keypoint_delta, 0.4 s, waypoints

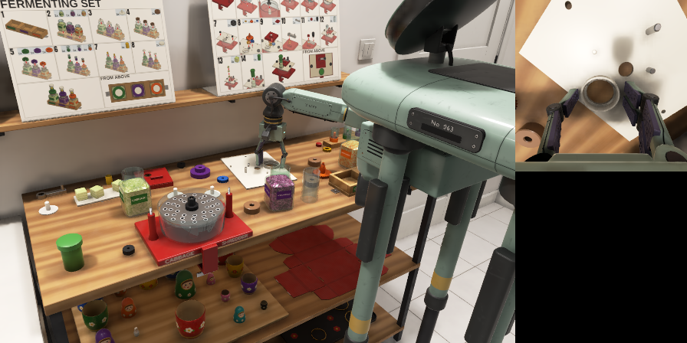R 66 611 1330, 0 100 0, -93 0 36, 74. Base. Camera 632, 1 44 90, 100 -3 0

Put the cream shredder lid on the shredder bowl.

R500496500459500515541500485 B500500500
